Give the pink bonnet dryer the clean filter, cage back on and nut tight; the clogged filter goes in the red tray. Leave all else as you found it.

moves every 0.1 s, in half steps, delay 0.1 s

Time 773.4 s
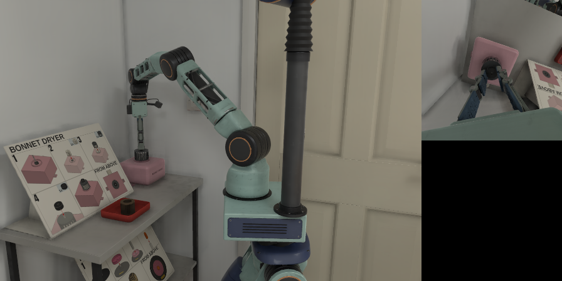C513 R426591639500600499509499400027e472506566

R500498500500602500500
R500498500500564500500
R500498500502524500500
hold
hold
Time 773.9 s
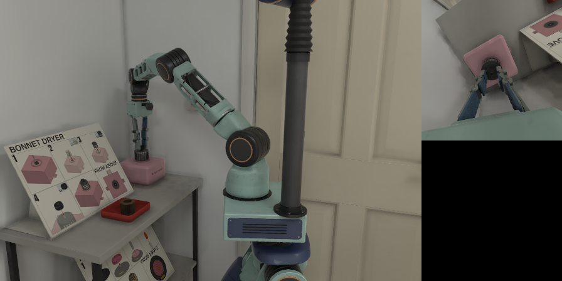C513 R426591639500600500442500418027e470507564

hold
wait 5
R500496500500492500512
R500496500500454500500
R500496500500412500500
R502500498500394498500
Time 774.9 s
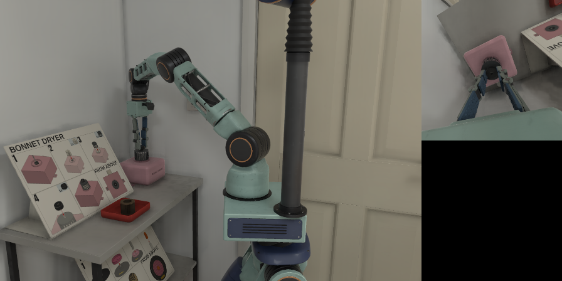C513 R426590639500600500455500411033e471507564

R500502500500392498500
R500502498500390500500
R500500500500390500500
R500500500500390500500
R500500500500392500500
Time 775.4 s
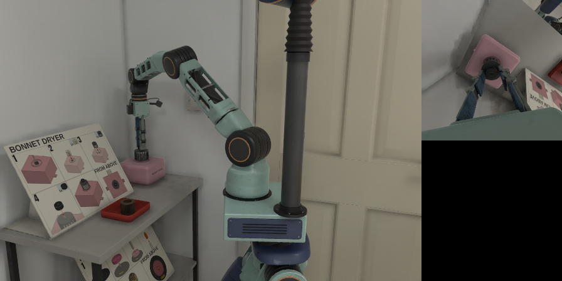C513 R427590639500600500552500414039e475505567

R500500500500392500500
R500500500500390500500
R500500500500390498500
R500500500500390498500
R500498500500390500500
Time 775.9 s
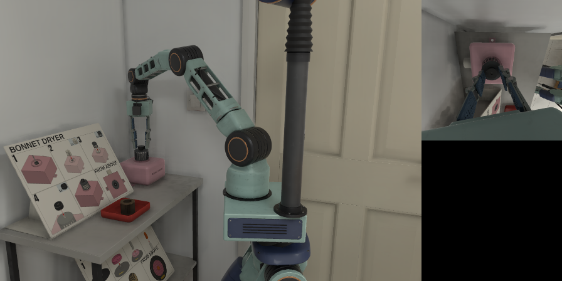C513 R427590639500600500600500500039e480503571

R500498502500390500500
R500500500500390500500
R500502500500392498500
R500500500500390498500
R500500500500390500500
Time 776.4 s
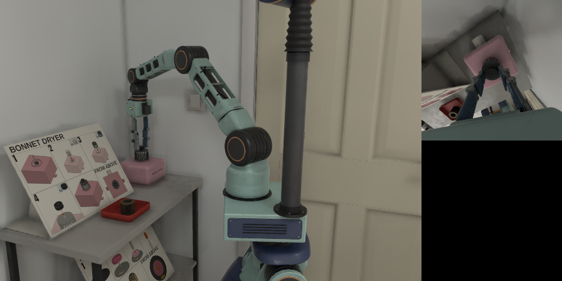C513 R427590639500600500552500586039e484503575

R500500500500390500500
R500500500500392500500
R500500500500390498500
R500500500500390498500
R500500500500390500500
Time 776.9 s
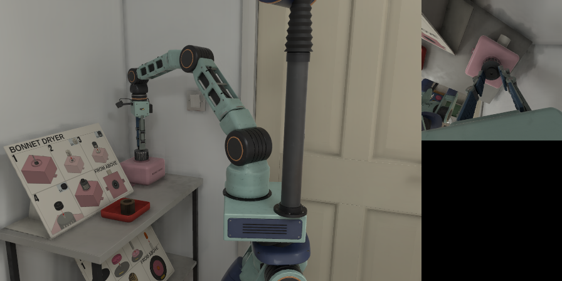C513 R427590639500600500453500588039e488503578

R500500500500392500500
R500500500500392498500
R500500500500390498500
R500500500500392500500
R502500500500400500500e520508521
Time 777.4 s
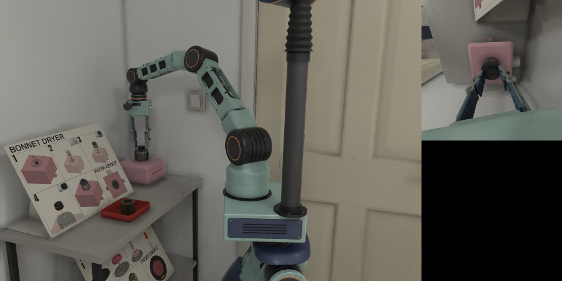C513 R426590639500600500400500505039e492505583

R500500500500436500500
R500500500500484500480
R498500498500542500500
R498500498500586500500
R500500500500604502500
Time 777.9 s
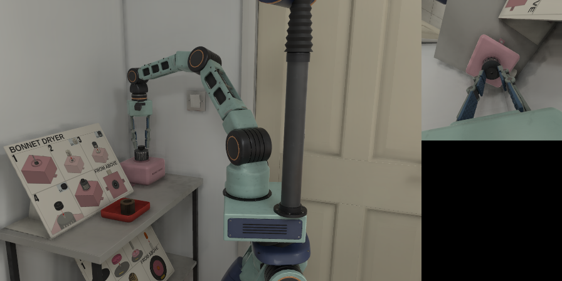C513 R427590639500600500404500470031e494505585

R500500500500608502500
R500500500500606502500
R498500500500606500500
R498500500500608500500
R498500500500606500500
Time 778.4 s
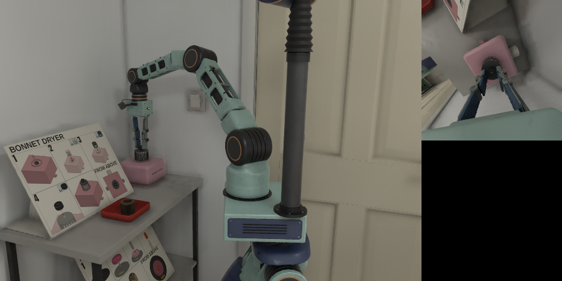C513 R427590639500600500423500564027e490504580

R498500500500606502500
R498500500500606502500
R498500502500606500500
R498500502500602500500
R498500502500578502500
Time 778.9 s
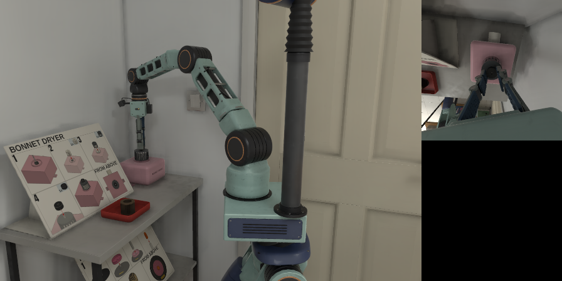C513 R427590639500600500511500599027e485503576

R498500502500552502500
R498500502500538500500
R498500502502534500500
R498500502502534500500
R500500502500540500500
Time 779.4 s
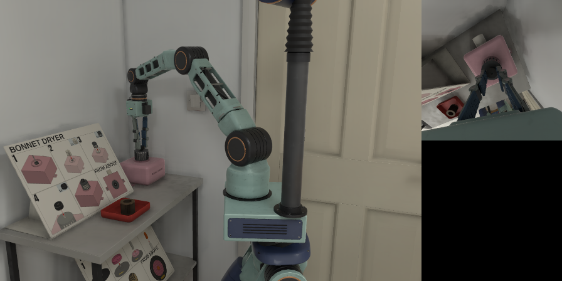C513 R427590639500600500559500580027e483503574

R500500502500564502500
R500500502502590502500
R498500502502604500500
R498500502500604500500
R500500502500588500500
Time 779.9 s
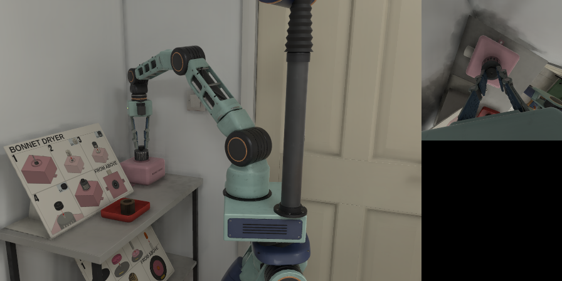C513 R427590639500600500597500525027e480503572

R500500502500574500500
R500500502502566500500
R500500502502558500500
R500500502502544500500
R500500502502530500500
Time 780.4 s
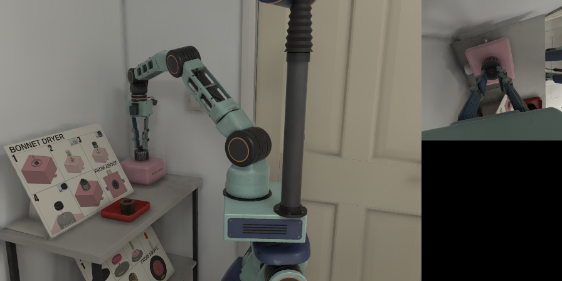C513 R427590639500600500590499457027e477504569

R500500502500522500500
R500500502500520500500
R500500500502520500500
R500500500502522500500
R500500500500538502500
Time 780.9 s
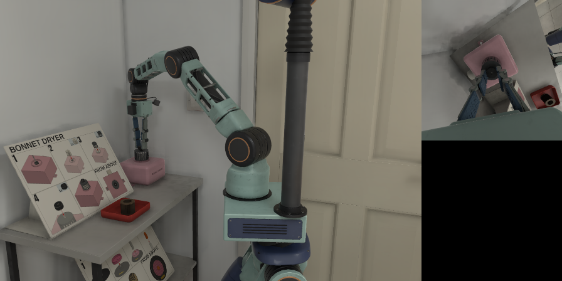C513 R427590639500600500578499437027e476505568

R500500502500554502500
R500500500500560500500
R500500500502558500500
R500500500500538500500
hold
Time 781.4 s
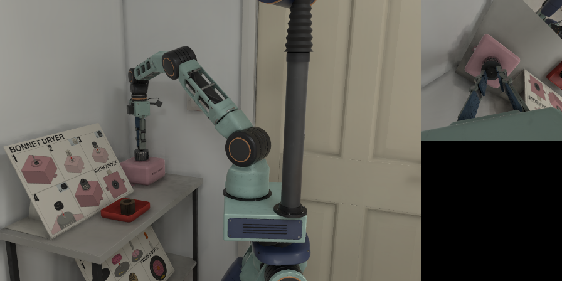C513 R427590639500600500542500409027e474505567

R500500500500492500500
hold
R500500500500496500500
hold
hold
R500500500500512500500
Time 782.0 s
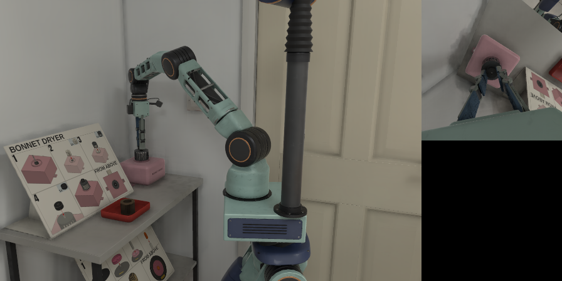C513 R427590639500600500540500408027e474505567

R500500500500526500500
R500500500500534500500
R500500500500534500500
R500500500500534500500
R500500500500532500500
